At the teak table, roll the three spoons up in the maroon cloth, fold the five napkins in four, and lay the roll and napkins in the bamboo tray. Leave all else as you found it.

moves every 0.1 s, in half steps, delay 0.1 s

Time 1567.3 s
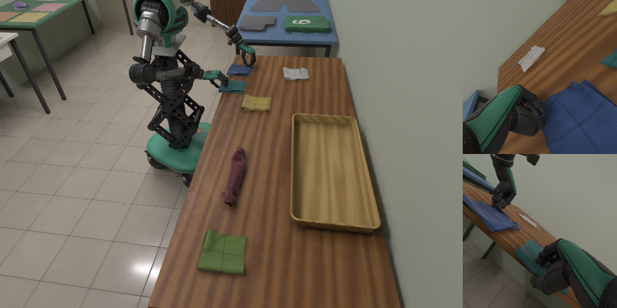C542 R480724655550586502586450504025t515527625i521567625m503567625r487567622l472569609e391667585 L519720712501600500404501527005t515462623i521443625m504442625r487444622l472442610e448665790

Rm501498500 Lt500502501i500500501r500502500l501503499
Lt500500501i500503500m500504500r500505500l500506500
Lt499500501i500504500m500504500r500505500l500504500
Lt500497501i500505500m500504501r500506500l500505500
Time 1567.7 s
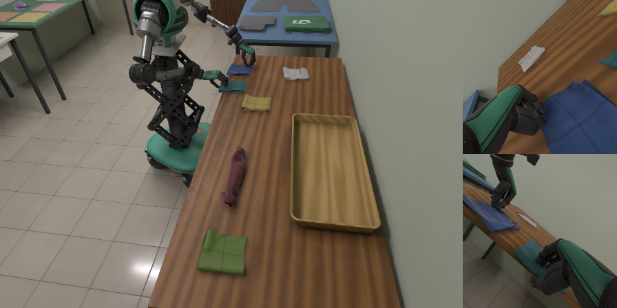C542 R480724655550586502586450504025t515527625i521567625m504567625r487567622l472569609e391667585 L519720712501600500404501527001t515461624i521445625m504444625r487448622l472447609e448665790

Lt500496500i500505500m500504500
Lt500495500i500506499m500505500
Lt500493499i500506498m500506499
Lm500505500
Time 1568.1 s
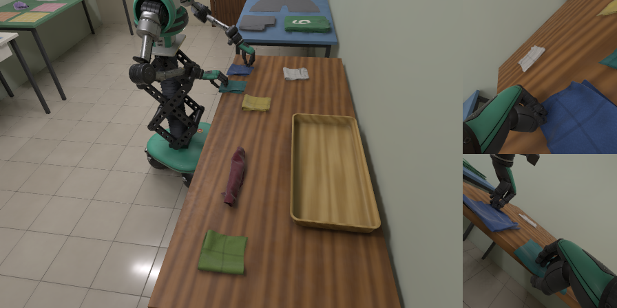C542 R480724655550586502586450504025t515527625i521567625m504567625r487567622l472569609e391667585 L519720712501600500404501527000t515460625i522448626m504449626r487453622l472451609e448665790

Lt501494498m500501499
Lt501489496i499507498m500502498
Rm499499501
hold
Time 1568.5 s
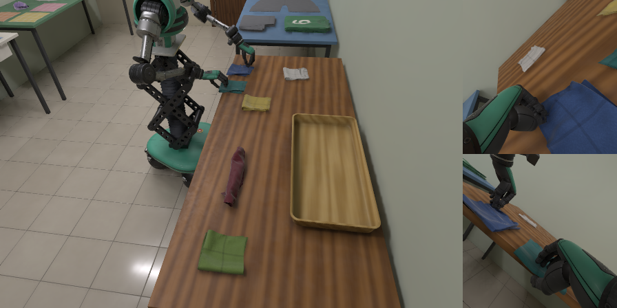C542 R480724655550586502586450504025t515527625i521567625m504567625r487567622l472569609e391667585 L519720712501600500404501527000t514458625i522450625m504450625r487453622l472451609e448665790

hold
L500500500
L502500499
L505500497
Rm501499500 L509500495500502500500
L510500493
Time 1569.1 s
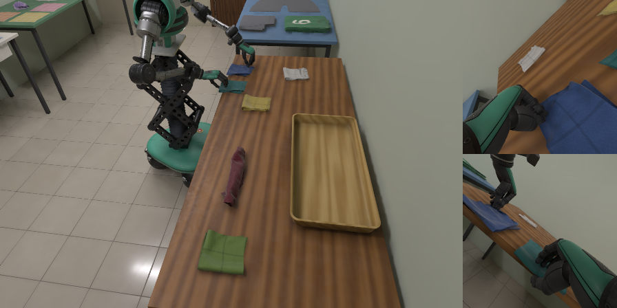C542 R480724655550586502586450504025t515527625i521567625m503567626r487567622l472569609e391667585 L520720712501600500404501527000t514457624i522451625m503450625r487453622l472451609e448665789

L510500493500502500500
L511500494
L511500494500502500500
Rm500499499 L511500494
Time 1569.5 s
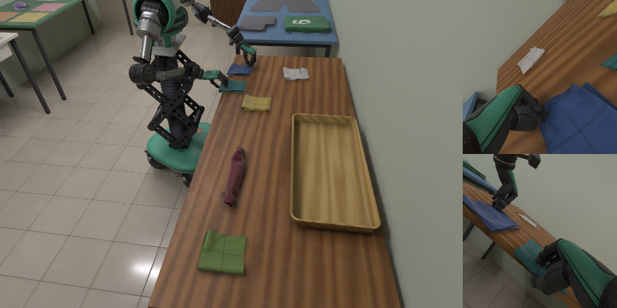C542 R480724655550586502586450504025t515527625i521567625m504567626r487567622l472569609e391667585 L522720710501600500404501528000t514457624i522451625m503450625r487453622l472451609e449666788

L511500494500502500500
L511500494
L511500494
Rm500498500 L508500494500502500500
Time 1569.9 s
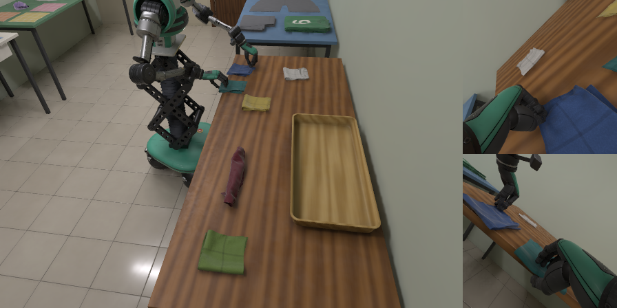C542 R480724655550586502586450504025t515527625i521567625m504567625r487567622l472569609e391667585 L524720709501600500404501530000t514457624i522451625m503450625r487453622l472451609e451666787

L507500496
hold
Rm500498501 L502500499
hold
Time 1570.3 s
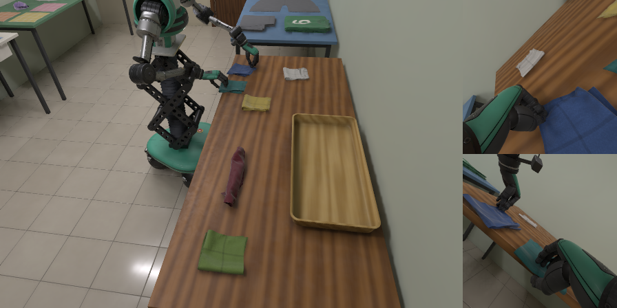C542 R480724655550586502586450504025t515527625i521567625m504567625r487567622l472569609e391667585 L525720708501600500405501531000t514457624i522451625m503450625r487453622l472451609e452666786

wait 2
L502500499499500498500
L502500499498500496500t502495498i499504498m501501499r500498500l500499500
L504498500497500495500t502503500i500495501m501495500r500492500l499494500
L506498499498500492500t501502500i500497500m500497500r500494500l500495500
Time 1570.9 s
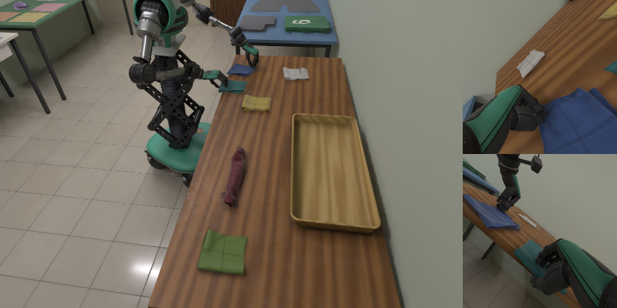C542 R480724655550586502586450504025t515527625i521567625m504567626r487567622l472569609e391667585 L525720708502600499405502530000t514457624i522450625m504450625r487452622l472450609e451667786

Rm499499500 L508498498497500490500t501508500i499492500m500492500r500489500l500490500
L507498496496500488500t501503500i499498499m500498500r500497500l500496500
Rm500499499 L510498497496500488500t501507500i499493500m500493500r500493500l500493500
L510498497497500490500t500502500i500497500m500498500r500498500l500497500
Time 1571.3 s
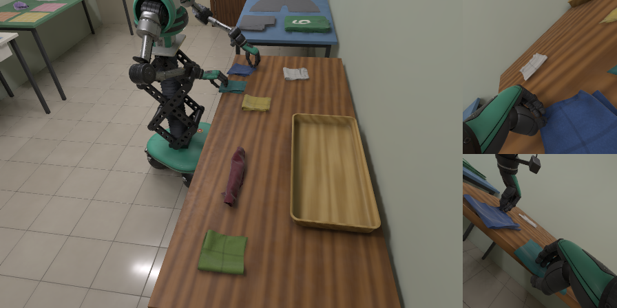C542 R480724655550586502586450504025t515527625i521567625m503567626r487567622l472569609e391667585 L527720708509600497405510530004t515463624i521444625m504443625r487443622l472442609e450667786

L511498494499500494500t500507500i500492500m500493500r500493500l500492500
L511498494498500496500t500502500i500498500m500498500r500498500l500497500
L512500496498500496500t500507500i500493500m500493500r500493500l500493500
L512500498t500502500i500498500m500498500r500498500l500498500
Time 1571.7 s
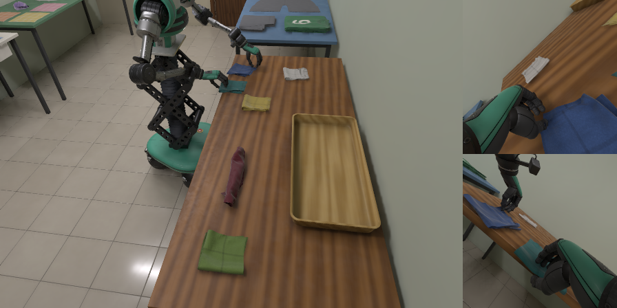C542 R480724655550586502586450504025t515527625i521567625m504567625r487567622l472569609e391667585 L529719707513599496406514530015t515468624i521438625m504438625r487438622l472436609e449668786

L512500496t500507500i500493500m500494500r500493500l500494500
Rm500498501 L512500496t500502500i500498500m500499500r500498500l501498500
L510502497t500505500i500496500m500496500r500496500l501496500
L508502498
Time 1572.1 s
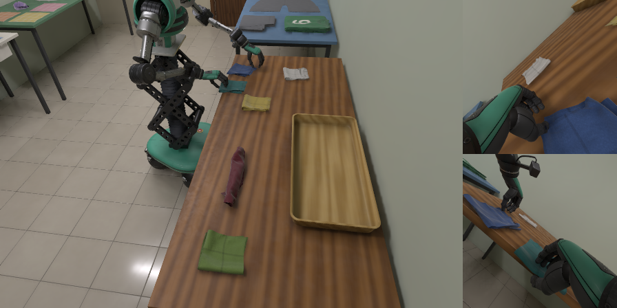C542 R480724655550586502586450504025t515527625i521567625m504567625r487567622l472569609e391667585 L532720706514599495406515530025t515473624i521433625m504433625r487432622l472431609e450668784

Li500498500l500498500
L504502498
L502504499
Rm500499500 L502506499
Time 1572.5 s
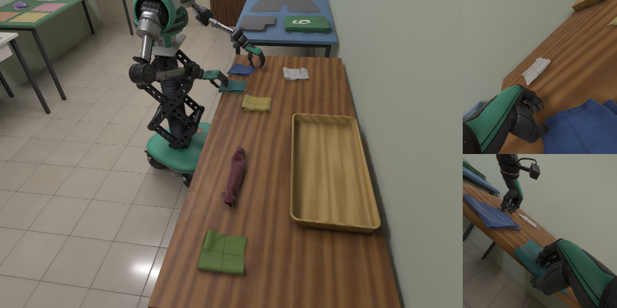C542 R480724655550586502586450504025t515527625i521567625m504567626r487567622l472569609e391667585 L533720706514599495406515530030t515476624i521431625m504431625r487431622l473429609e451668784

hold
L500504500
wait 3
Rm500499499
L501498502
L500492500
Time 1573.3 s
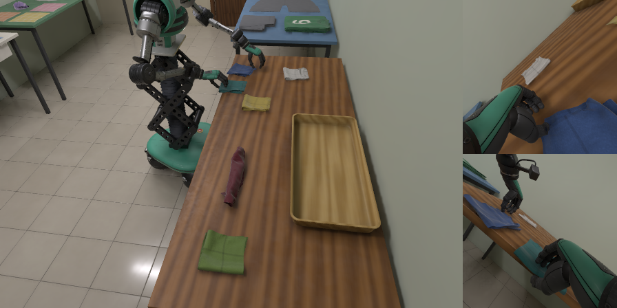C542 R480724655550586502586450504025t515527625i521567625m504567625r487567622l472569609e391667585 L533721706514599495406515530030t515475624i521431625m504431625r487431622l473429609e451669783

L500484500
L500478500
L500476500
L497480499t500501500i500499500m500499500r500499500l500499500e508490507
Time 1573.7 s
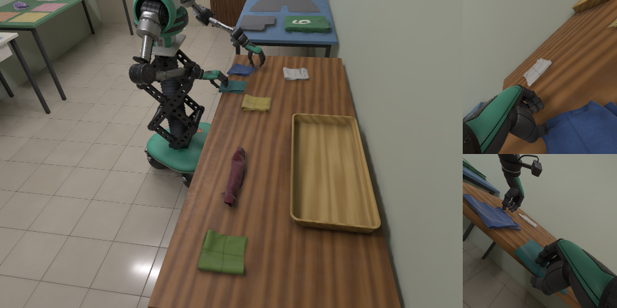C542 R480724655550586502586450504025t515527625i521567625m504567625r487567622l472569609e391667585 L533717706514599495406515530030t515476624i521431625m504431625r487431622l473429609e451668784

Rm500498501 L491484500
L482488500499500498500i500499500m500499500r500498500l500498500
L470490498498498496500t500501500i500499500m500499500
L455492496499498494500t500502500i500499500m500499500
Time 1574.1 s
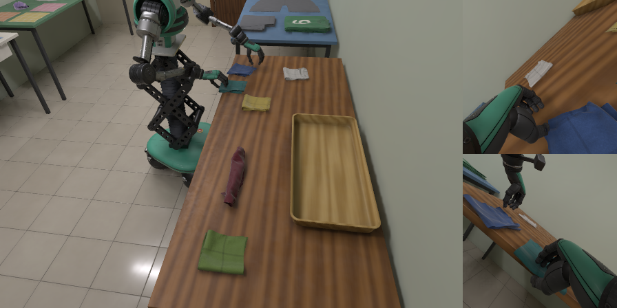C542 R480724655550586502586450504025t515527625i521567625m504567625r487567622l472569609e391667585 L530714706515599495406516530032t515476624i521430625m504430625r487429622l473427609e451667786

L441492495498498492500i500499500m500499500l500499500
L433492497497498490500i500498500m500498500r500499500l500499500
Rm501499500 L428494497497498490500i500499500m500499500l500499500
L427496493497498490500t500501500i500498500m500498500r500498500l500498500
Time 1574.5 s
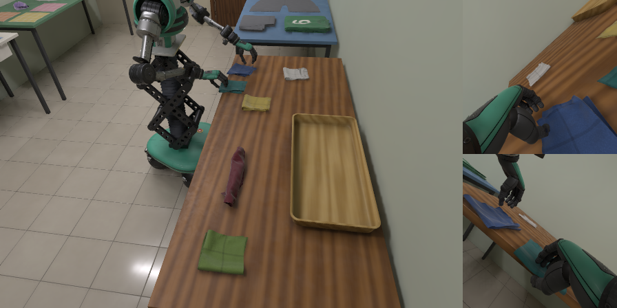C542 R480724655550586502586450504025t515527625i521567625m504567625r487567622l472569609e391667585 L518712705521598494407522528035t515478624i521428625m504428625r487428622l473426609e444667789

L427496493497498490500i500499500m500499500l500499500
L429496494497498490500t500502500i500499500m500499500l500498500e460498519
L437496497497500490500i500499500m500499500l500499500
Rm500499500 L447498498498500492500r500499500l500498500
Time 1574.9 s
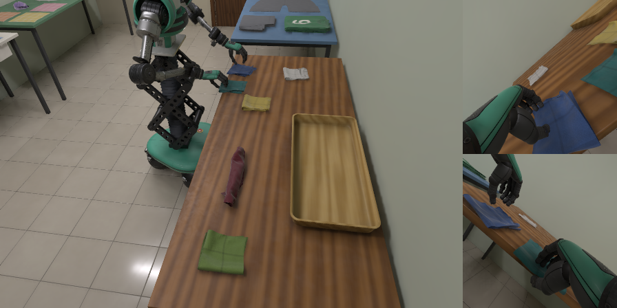C542 R480724655550586502586450504025t515527625i521567625m505567625r487567622l472569609e391667585 L504711704528596492408529526037t514479624i521427625m504427625r487426622l473424609e435668793

L462500497i500499500m500499500l500499500
Rm499499500 L476500497498500496500t501501500
L488500499499500498500
L496500500
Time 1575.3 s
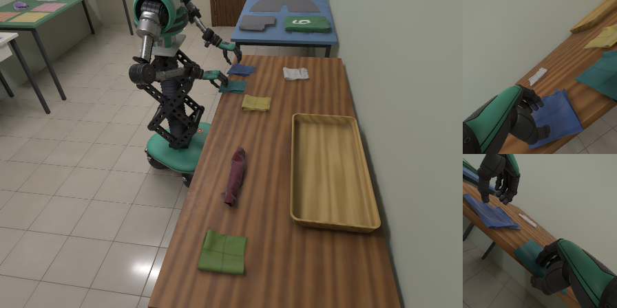C542 R480724655550586502586450504025t515527625i521567625m504567625r487567622l472569609e391667585 L497711703532594491409533526039t515480624i521426625m504426625r487426622l473423609e430667795

hold
hold
L496504502
L493508504499504498500t500499500m500501500l500501500
L488516506500506496500i500501500
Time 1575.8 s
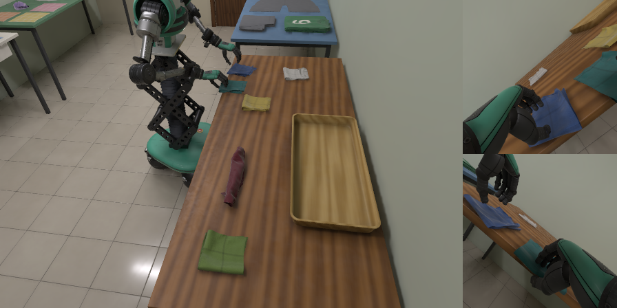C542 R480724655550586502586450504025t515527625i521567625m504567625r487567622l472569609e391667585 L497711704532594491409533526040t515481624i521426625m504426625r487426622l473423609e429667795

L484520508499510494500t499500500i499500500r500501500
L482524509497510495500t500499500i500501500
L482528509497510495500t500501500l500501500
Rm501498500 L486526507497508495500t500496500i500502500m500502500
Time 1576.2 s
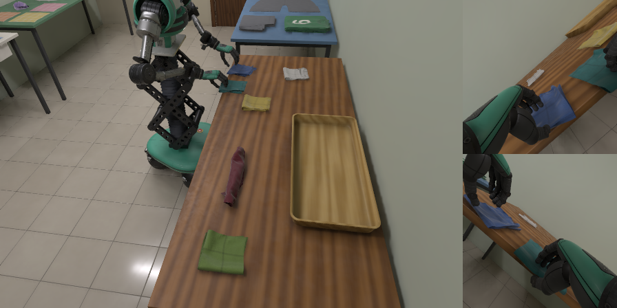C542 R480724655550586502586450504025t515527625i521567625m504567625r487567622l472569609e391667585 L494716705535593487412537531038t515480624i521427625m504427625r487426622l472424609e427664798

L489522506500506496500t500499500i500501500m500501500
L495520503t500496500i500502500m500501500
L500518500499502498500t500501500i500499500m500499500
L502518499i500499500
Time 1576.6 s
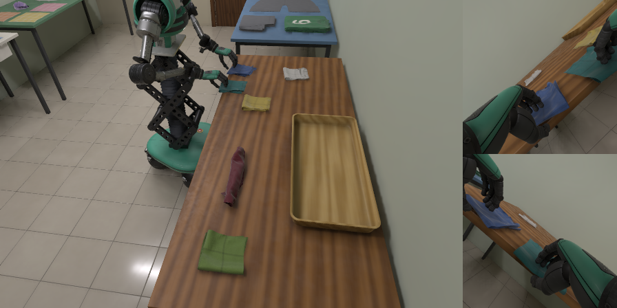C542 R480724655550586502586450504025t515527625i521567625m504567625r487567622l472569609e391667585 L492720706537592486415539534034t515477624i521428625m504428625r487426622l472425609e425663799

L503516501i500499500
Rm500499500 L500514500
L502512499
Rm499499500 L502510499
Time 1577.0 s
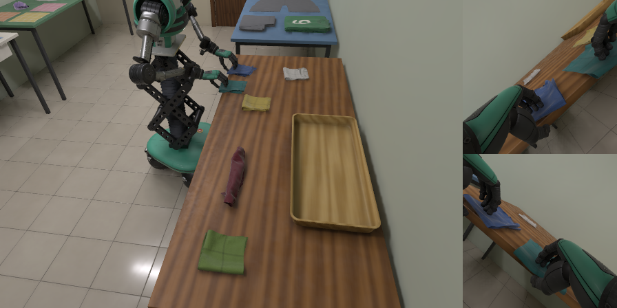C542 R480724655550586502586450504025t515527625i521567625m504567625r487567622l472569609e391667585 L492723706537592485415540534037t515479624i521427625m504427625r487426622l472425609e424664799

L502506499
L498504501
L496502500
L491502500
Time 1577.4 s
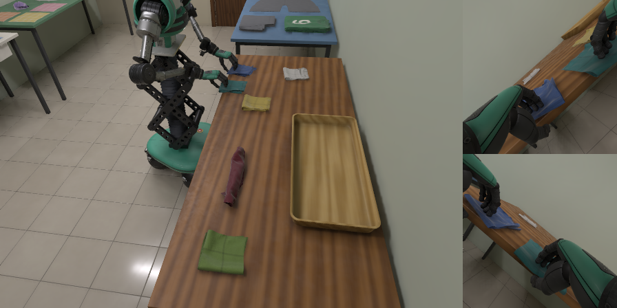C542 R480724655550586502586450504025t515527625i521567625m504567625r487567622l472569609e391667585 L492724706537592485415540534037t515479624i521427625m504427625r487426622l472425609e424665798

L488502502
L484502504m500502500
L483502502
Rm501498500 L485502501
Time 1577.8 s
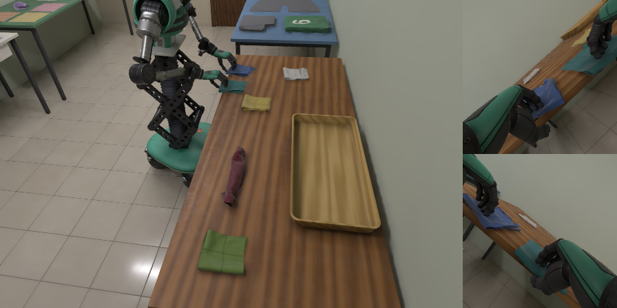C542 R480724655550586502586450504025t515527625i521567625m504567625r487567622l472569609e391667585 L489724706537592485415540534038t515479624i521427625m504426626r487426622l472425609e422664799

L485502501m501503499
L488502502
L492502502m501504499
hold
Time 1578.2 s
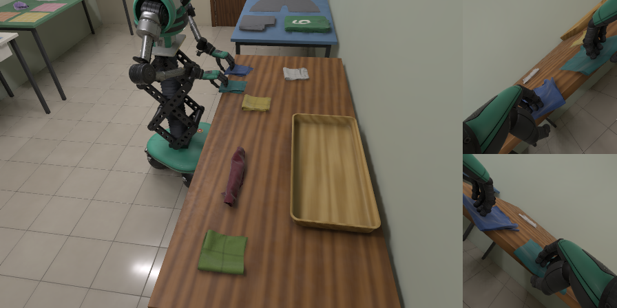C542 R480724655550586502586450504025t515527625i521567625m504567625r487567622l472569609e391667585 L487724706537592485415540534037t515479624i521427625m504426625r487426622l472425609e421664799

hold
hold
R500504500500500496500t500501500i500499500r500499500l500499500 L501502502496500493500t500499500i500501500m499501500r500505500l500504500e500500500
R500504500502500490500t500502500i500498500r500498500 L503502501495500487500t500493499i500504500m499502500r500506500l500505500
R500504500501500488500t500505499m500499500r500495500l500495500 L504502500493500483500t500496500m499504500r500503500l500503500
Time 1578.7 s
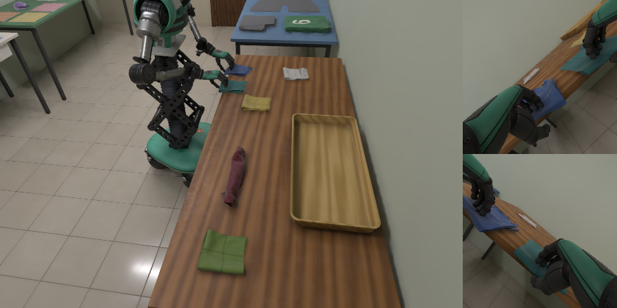C542 R480724655551586502586449504025t515527625i521567625m504567625r487567622l472569609e391667585 L487724706539591484416542534036t515479624i521427625m505428625r487427622l472426609e421664799

R500504500501500488500t500502500m500498500r500498500l500498500 L504500498493500481500t500496500m500501500r500503500l500503500
R502502499501500488500t500504499i500499500m500499500r500496500l500495500 L504500498493500481500t500501501i500502500m500501500
R503502501501500488500t501509498i500496499m500498499r500497500 L503500496493500481500t500497500i500505500m500504500r500504500l500504500
R503502501502500487500t501516495i500492498m500496499 L505502497493500481500t500497500i500504500
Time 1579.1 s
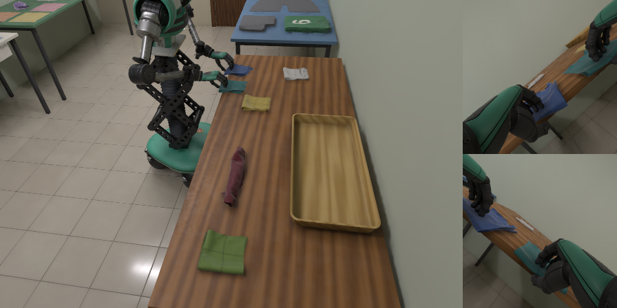C542 R480724655558581502581442504020t515530624i521565625m504565625r487564622l472565609e390668586 L488724706550584480422553532029t515474624i521431625m504430625r487432622l472430609e418665798

R503502501502500486500t501517494i500491497m500495498r500498500 L504502500493500481500t500495500i500505500m500504500r500503500l500504500
R500500500500500487500i500492498r500498500l500499500 L504502500491500482500t500498500i500501500r500503500
R500500500499500489500m500497499l500498500 L504500498492500484500t500496499i500503499r500505500l500505500
R500500500500500496500m500497500 L504498498t501489497i500507498m500503499r500505500l500505500
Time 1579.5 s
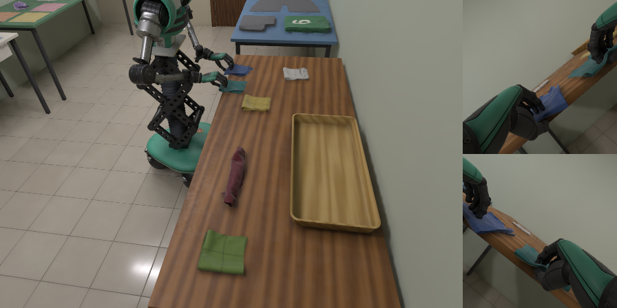C542 R481724655566575503575434503002t516544620i521560624m504562624r487560622l472563609e390669587 L489724706560576476429565528020t515471624i521436625m504434625r487436622l472434609e416666797

R500498500501500502500t501506498r500499500 L502494499500500500500t502482494i500510497m500505498
R500496500501500506500i499493498r500499500 L502492499503500505500
R500494500499500507500t501507498m500497499r500498500l501499500 L502492499504500507500t501490496i499506498m500504499r500501500
R502494499498500505500i499492498l501498500 L502492499504500507500t500497499i499503499m500502500r500501500l500501500
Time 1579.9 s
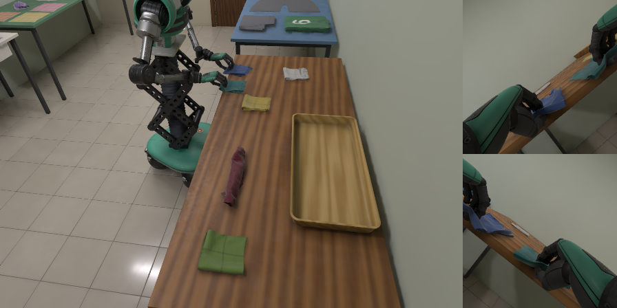C542 R481724655566575503575434503000t516545620i521560624m504560624r487559622l472561609e390669587 L490723705562575475431567528002t517457620i521443623m504439623r487441622l472439609e416667797

R502494499498500505500t501507498m500496499r500498500 L502492499504500507500t499503501i500500501m500499501r500502500
R502494499501500506500 L502492499504500507500t499505502l500502500
R502492499501500506500t501508497i500492497l500499500 L502494499502500508500t500503502i500501500m500499501r500502500
Rt501509497i500491497m500496499r500499500l500499500 L500496500t500500501i500502500m500501501
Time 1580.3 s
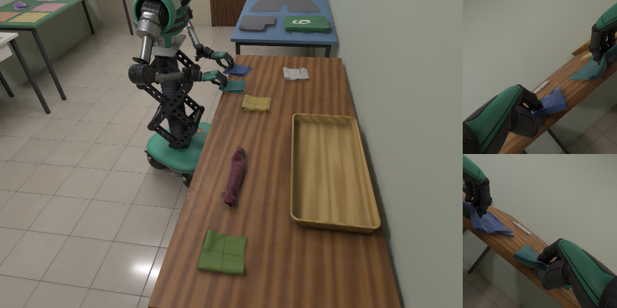C542 R481723655563578503578437503000t516545621i520559625m504559624r487557622l473559609e390668586 L490722705558578477428562529004t516459621i521443624m504439624r487443622l472440609e417666797

Rr500499500 Lt500498500m500502500l500501500
Rl500499500 Lt500497499i500502500r500501500l500502500
Rt501509496i500490497r500498500l500499500 Lt500496499i500503499m500502499r500502500
Rm500495498
Rl500499500 Lm500502500
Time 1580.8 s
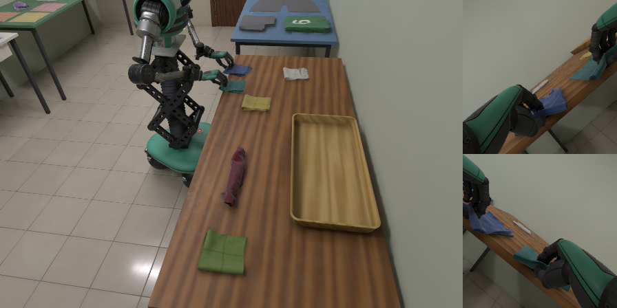C542 R481722655562579503579438503000t516545621i521560625m504559625r487555622l473557609e390668586 L490722705556579477426561529001t516459622i521445624m504441624r487445622l472443609e417665798

Lt501496499i500503499l501501500
Rt500510496 Lt501495499i500504499
Lm500502500r500501500
Lt500494498i499505498l500501500
Rl500499500 Lt500493497i499506498m500503499r500502500l500502500
Ri499490496 Li499507498
R500496500 L502496499t501492497
R502492499 L503490501
R504482498499500503500 L504482500501500502500t501491497
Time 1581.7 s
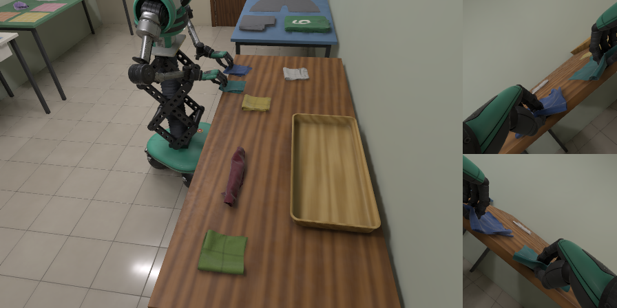C542 R481722655562579503579438503000t516545621i521559625m504558625r487554622l473556609e390668586 L490721705556579477426561529000t515458622i520445625m504443624r487448622l473446609e417665798

R506472499 L505474502502498504500i500508497m501502499
R506464499500500504500e509488486 L507466501502498504500t501490496
R507460496500500504500 L507460501502498504500m501503499r500501500
R509458495500500504500 L509458500502498504500m500503499
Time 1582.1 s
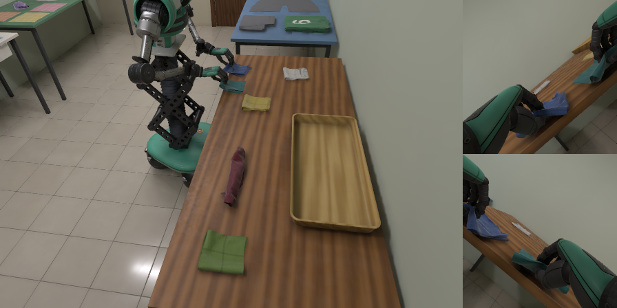C542 R482716654560580503580440503000t516545621i521559625m504558625r487554622l473556609e391666584 L491716706555581479425559529000t515458622i521444625m504444624r487448622l473446609e418664799

R512460496500500504500 L511458499503498505500t501489496i499509497
R513460495500500504500 L513462500
R514462497 L515464499502498504500
R516464496499500503500 L517466498502498504500t502487495i500510496m500503499l500501500
